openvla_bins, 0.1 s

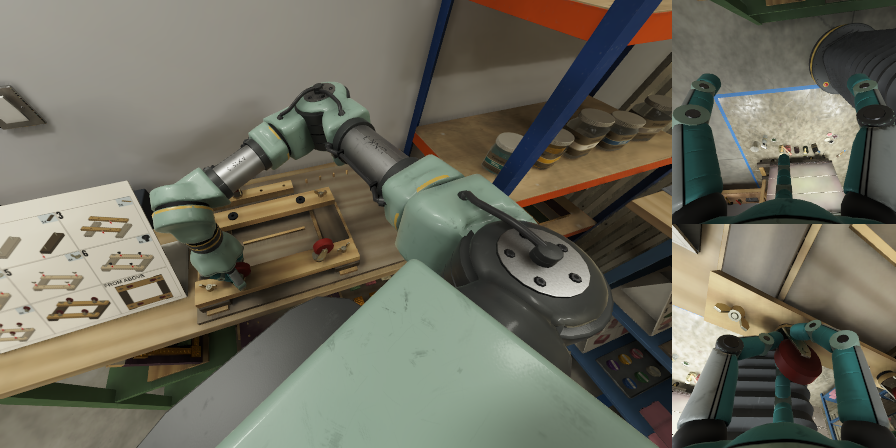R -235 122 569, 0 61 79, 96 -22 16, 16, tips 0 -9 142, 19 6 143, -17 8 143. L -511 280 192, 0 61 79, 74 -53 41, 142, tips 0 82 147, 71 -41 147, -71 -41 147. Base. Head -42 52. Camera 605, 0 -62 -79

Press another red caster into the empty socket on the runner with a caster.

128 126 125 128 128 128 2 128 128 128 128 128 128 128 128 128 128 128 128 128 128 128 255 128 128 128 128 128 128 128 128 128 128 128 128 128 128
